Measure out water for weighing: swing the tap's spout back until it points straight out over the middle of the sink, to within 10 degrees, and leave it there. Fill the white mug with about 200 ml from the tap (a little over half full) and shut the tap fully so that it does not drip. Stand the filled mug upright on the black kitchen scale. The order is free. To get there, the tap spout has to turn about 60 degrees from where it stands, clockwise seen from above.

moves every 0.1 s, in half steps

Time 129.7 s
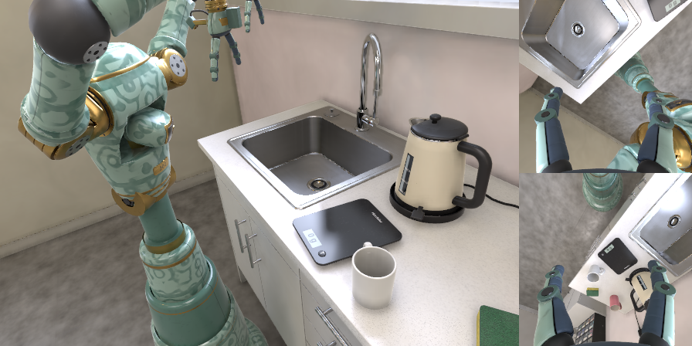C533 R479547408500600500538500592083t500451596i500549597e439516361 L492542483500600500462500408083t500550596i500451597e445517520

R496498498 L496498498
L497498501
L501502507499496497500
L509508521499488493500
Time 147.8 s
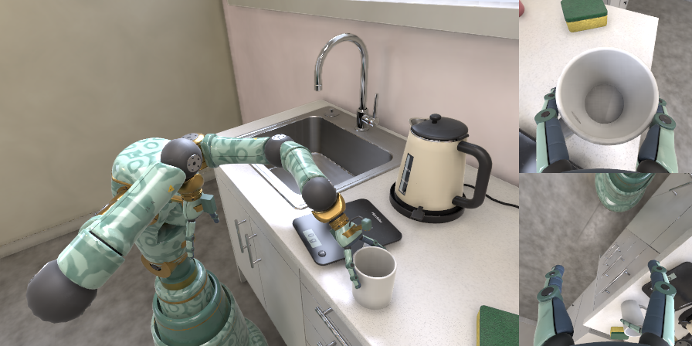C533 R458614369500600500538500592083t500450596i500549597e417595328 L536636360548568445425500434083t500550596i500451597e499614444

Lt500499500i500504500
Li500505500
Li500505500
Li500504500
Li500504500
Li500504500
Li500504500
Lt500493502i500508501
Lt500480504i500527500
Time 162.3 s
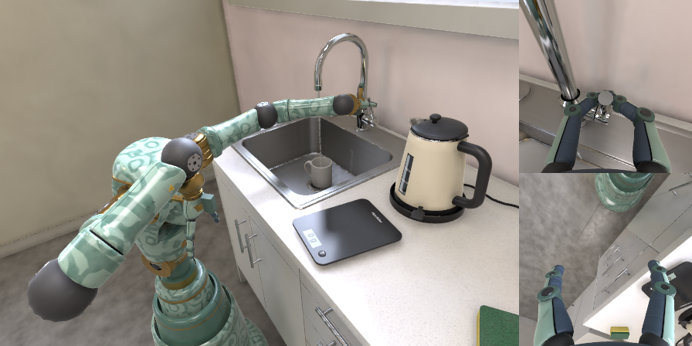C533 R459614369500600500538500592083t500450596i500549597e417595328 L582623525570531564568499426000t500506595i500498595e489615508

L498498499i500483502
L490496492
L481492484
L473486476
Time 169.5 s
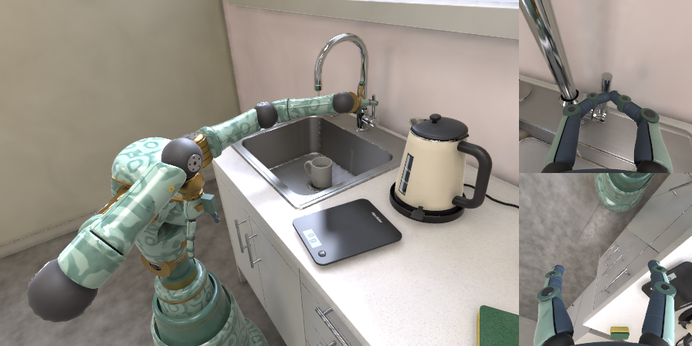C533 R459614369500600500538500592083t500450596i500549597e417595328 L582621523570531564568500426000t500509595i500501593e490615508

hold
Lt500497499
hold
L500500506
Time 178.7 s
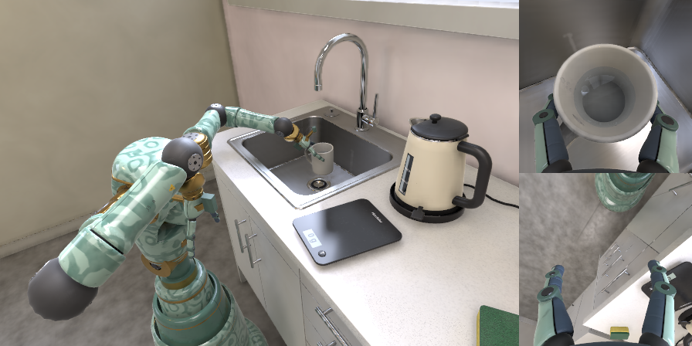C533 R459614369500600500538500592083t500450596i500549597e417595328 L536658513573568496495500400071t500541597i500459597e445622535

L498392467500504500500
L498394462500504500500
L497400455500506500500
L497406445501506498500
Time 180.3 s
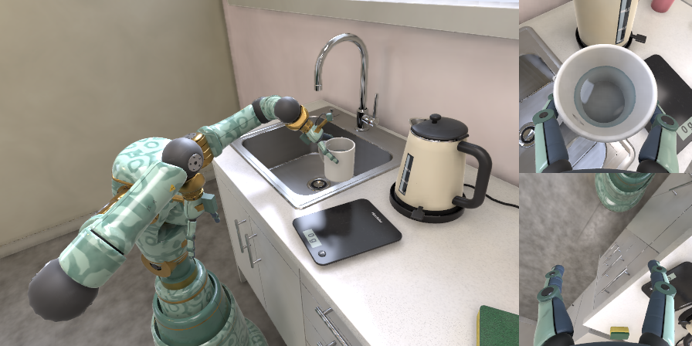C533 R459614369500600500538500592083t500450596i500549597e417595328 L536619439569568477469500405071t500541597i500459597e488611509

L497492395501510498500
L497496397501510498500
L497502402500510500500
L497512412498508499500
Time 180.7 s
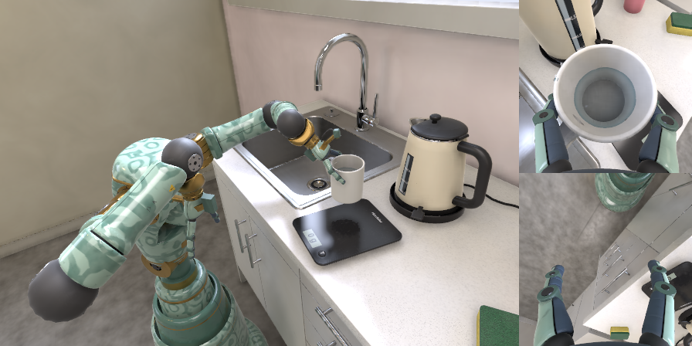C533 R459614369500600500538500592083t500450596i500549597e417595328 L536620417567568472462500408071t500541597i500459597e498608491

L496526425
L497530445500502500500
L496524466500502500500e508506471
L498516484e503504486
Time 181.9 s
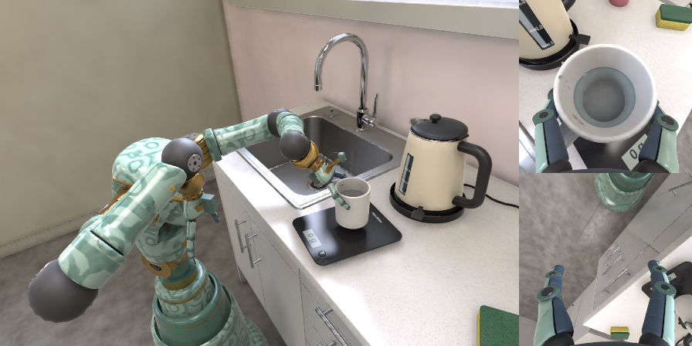C533 R459614369500600500538500592083t500450596i500549597e417595328 L536627406567568471460500408071t500541597i500459597e501611480

L497496503
hold
hold
hold
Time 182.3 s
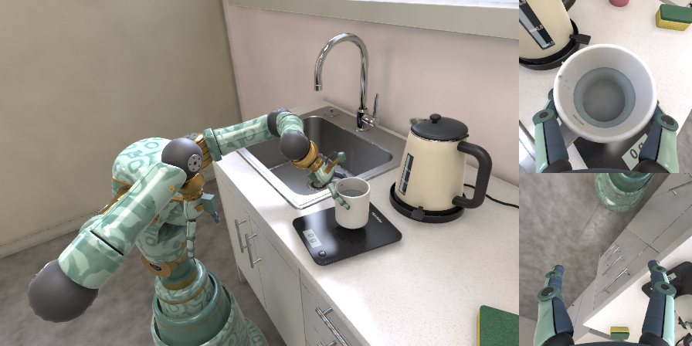C533 R459614369500600500538500592083t500450596i500549597e417595328 L536627406567568471460500408071t500541597i500459597e501611480

L497508503
L497520503
L496524500
L496522500t500473499i500541494
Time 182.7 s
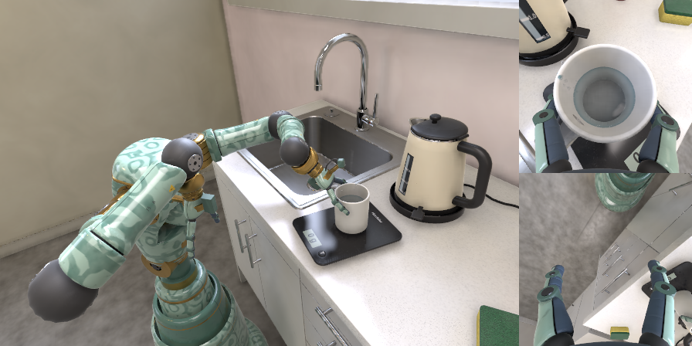C533 R459614369500600500538500592083t500450596i500549597e417595328 L536632406567568471460500408071t500541597i500459597e501613480

L497512501t500491501i500515501
Lt500501500i500499500
Lt500503500i500497500
Lt500504500i500495501
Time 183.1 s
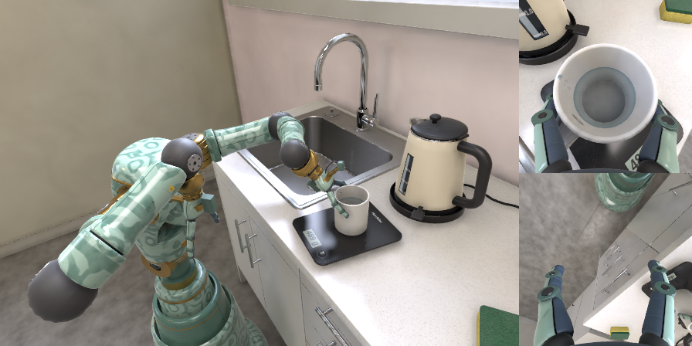C533 R459614369500600500538500592083t500450596i500549597e417595328 L536633406567568471460500408078t500544597i500455597e501614480

Lt500507499i500495500
Lt500505500
hold
hold
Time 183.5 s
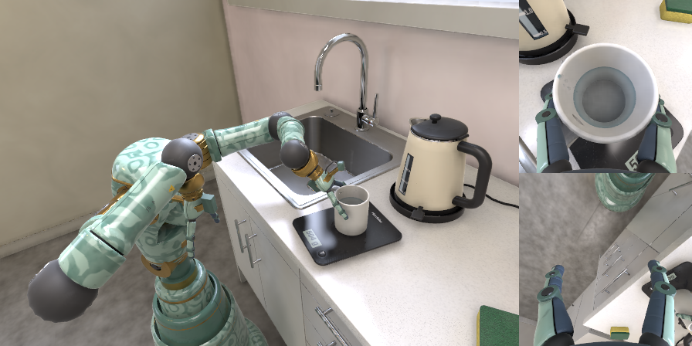C533 R459614369500600500538500592083t500450596i500549597e417595328 L536633406567568471460500408083t500551597i500451597e501614480

Lt500499500
hold
hold
L490486504
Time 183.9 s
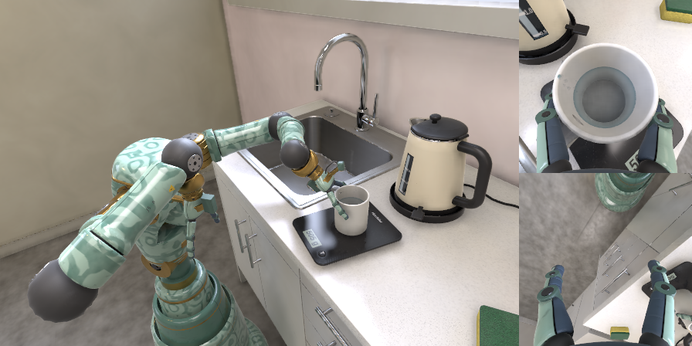C533 R459614369500600500538500592083t500450596i500549597e417595328 L536633406567568471460500408083t500549597i500451597e501614480

L481470510e498480506
L473450513
L471430514
L477420510
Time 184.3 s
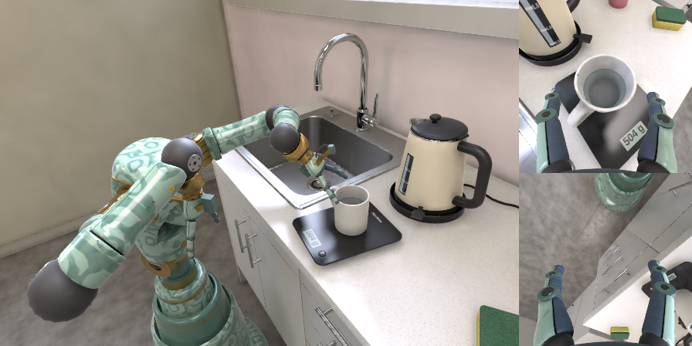C533 R459614369500600500538500592083t500450596i500549597e417595328 L530620408567568471460500408083t500549597i500451597e500608482

L484418507
L490434504
L494456504
L497478503
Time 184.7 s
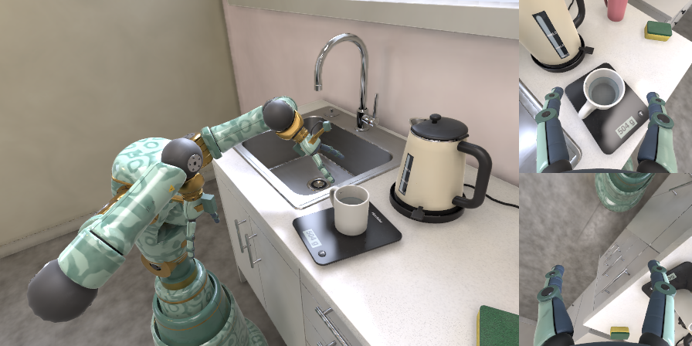C533 R459614369500600500538500592083t500450596i500549597e417595328 L529608409567568471460500408083t500549597i500451597e499602480

L497492503e497492501
hold
hold
hold
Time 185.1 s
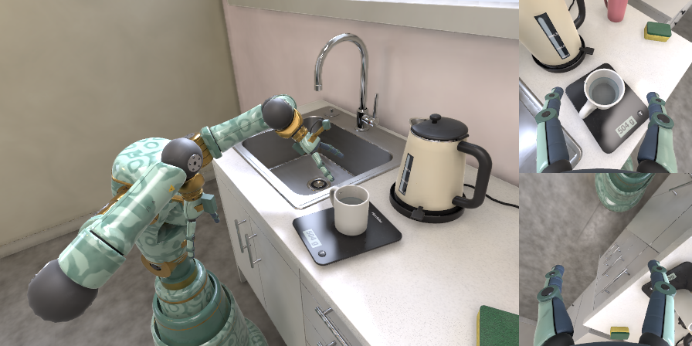C533 R459614369500600500538500592083t500450596i500549597e417595328 L529608409567568471460500408083t500549597i500451597e499601481

hold
hold
hold
hold
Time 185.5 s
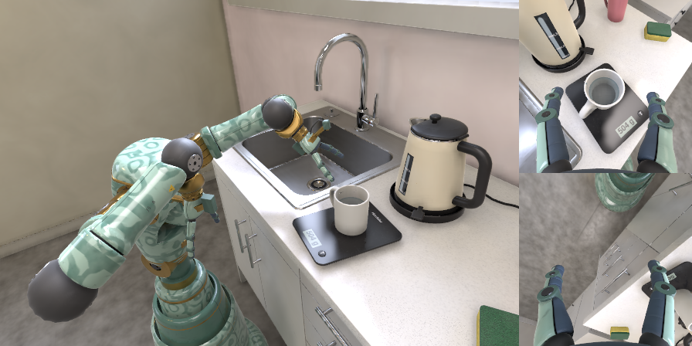C533 R459614369500600500538500592083t500450596i500549597e417595328 L529608409567568471460500408083t500549597i500451597e499601481

hold
hold
hold
hold
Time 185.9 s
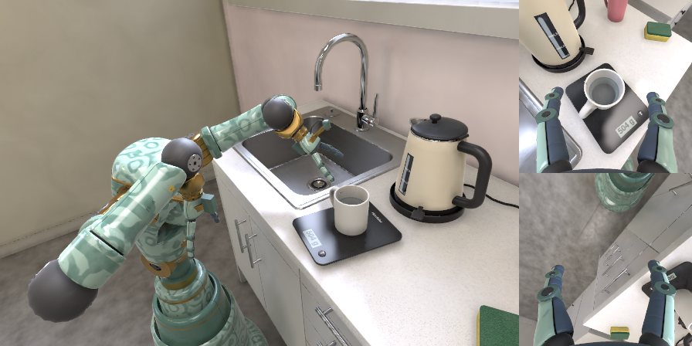C533 R459614369500600500538500592083t500450596i500549597e417595328 L529608409567568471460500408083t500549597i500451597e499601481

hold
hold
hold
hold
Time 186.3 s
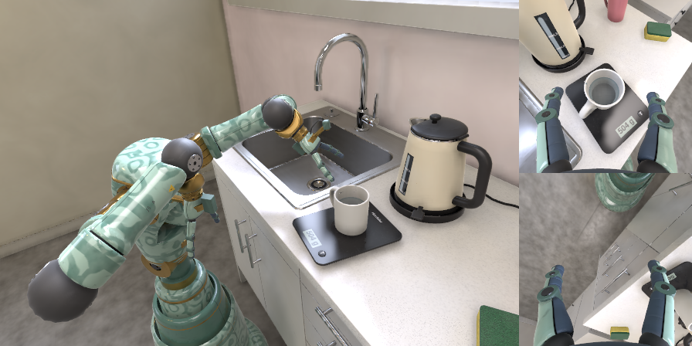C533 R459614369500600500538500592083t500450596i500549597e417595328 L529608409567568471460500408083t500549597i500451597e499601481

done
